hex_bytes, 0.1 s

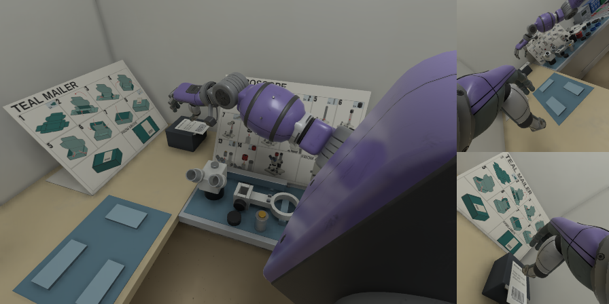R -138 327 621, -26 83 50, -84 -44 30, 43, tips 15 18 124, 21 76 126, 4 76 126, -13 76 122. L -456 287 130, 15 97 20, -59 25 -77, 65, tips 15 -7 124, 21 -87 125, 4 -87 125, -13 -87 122. Base. Head -56 38. Camera 1265, 0 61 79, 100 0 0

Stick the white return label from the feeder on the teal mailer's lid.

7567D089A82079F87587F80080080080080080080080080080080080080080080080080080053D800800800800800800800800800800800800800800800800800
